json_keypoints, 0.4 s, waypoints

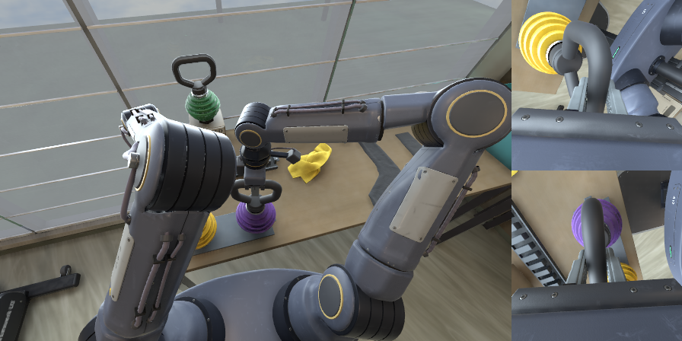R 365 -64 247, 0 0 -100, -98 19 0, 25. L 337 133 249, -53 -18 -83, -69 -48 55, 25. Base. Camera 46 -13 756, 59 -10 -80, -16 -99 0
{"right": {"points": [364.5, -63.8, 367.4, 386.8, -68.1, 247.4, 342.8, -59.5, 247.3]}, "left": {"points": [400.7, 154.7, 348.5, 321.7, 122.3, 261.2, 352.6, 143.6, 236.8]}, "base": [0.0, 0.0, 0.000]}

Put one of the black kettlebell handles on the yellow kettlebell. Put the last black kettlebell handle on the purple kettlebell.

{"right": {"points": [364.6, -64.4, 366.8, 406.1, -73.7, 246.9, 323.5, -54.6, 246.7]}, "left": {"points": [400.5, 154.3, 346.9, 329.9, 127.9, 253.0, 344.0, 137.6, 241.9]}, "base": [0.1, 0.0, 0.000]}
